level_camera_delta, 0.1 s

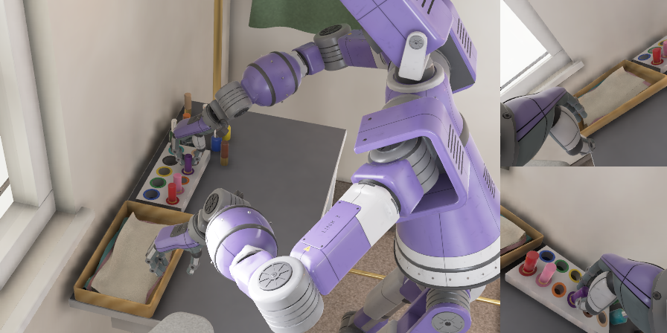R -103 1215 1515, -2 100 1, -97 -2 25, 12, tips 14 32 124, 24 59 125, 6 60 125, -10 43 56. L -100 1162 1100, 0 100 1, 97 1 -25, 42, tips 15 -18 124, 21 -75 125, 4 -75 125, -12 -76 122. Base. Camera 1281, 3 63 78, 100 -4 0

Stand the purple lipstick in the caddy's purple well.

R500500500500500500488t501507498i499495499m500498499r500499501 L500500500500500500501t500500501i500500501m500500500r500500500 B500500500
